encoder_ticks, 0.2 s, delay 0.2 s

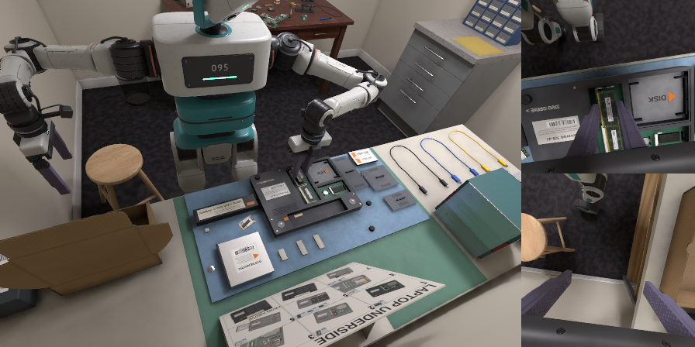R joints 105 116 -95 129 -89 100 -82, 230 -480 977, 0 0 -100, 100 9 0, 128. L joints 67 61 -70 130 -98 97 -108, 342 238 926, 0 0 -100, -9 100 0, 29. Torso joints 386. Base. Camera 850 -126 1631, -58 25 -77, 28 95 9
3240,3364,971,3512,1030,3191,1116,128,2814,2746,1249,3531,928,3148,818,29,386,0,0,2048

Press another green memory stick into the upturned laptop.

3240,3364,971,3512,1030,3191,1115,128,2795,2749,1238,3529,903,3130,814,24,386,0,0,2048
